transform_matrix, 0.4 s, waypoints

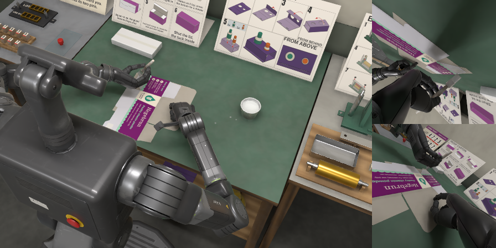R 466 -45 794, 13 17 -98, 81 54 20, 0, tips 32 78 95, 29 110 121, 5 40 64, -10 38 59, -22 37 54. L 575 142 887, 94 -34 0, 26 72 64, 8, tips 15 -34 125, 21 -58 125, 4 -57 125, -12 -53 122, -28 -54 109. Base. Camera -319 -427 1976, 54 24 -81, 42 -91 1
right matrix: -0.564 0.815 0.134 0.466 0.823 0.543 0.166 -0.045 0.062 0.204 -0.977 0.794; gripper: 0.000; thumb: 0.032 0.078 0.095; index: 0.029 0.110 0.121; middle: 0.005 0.040 0.064; ring: -0.010 0.038 0.059; little: -0.022 0.037 0.054
left matrix: 0.219 0.257 0.941 0.575 0.605 0.721 -0.338 0.142 -0.766 0.643 0.003 0.887; gripper: 0.008; thumb: 0.015 -0.034 0.125; index: 0.021 -0.058 0.125; middle: 0.004 -0.057 0.125; ring: -0.012 -0.053 0.122; little: -0.028 -0.054 0.109
base: 0.000 0.000 0.000

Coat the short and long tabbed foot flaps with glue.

right matrix: -0.564 0.817 0.125 0.465 0.824 0.544 0.159 -0.046 0.062 0.192 -0.979 0.792; thumb: 0.033 0.078 0.095; index: 0.028 0.104 0.124
left matrix: 0.219 0.257 0.941 0.578 0.604 0.722 -0.338 0.149 -0.766 0.643 0.002 0.881; gripper: 0.000; thumb: 0.014 -0.046 0.121; index: 0.020 -0.051 0.122; middle: 0.004 -0.052 0.123; ring: -0.012 -0.051 0.121
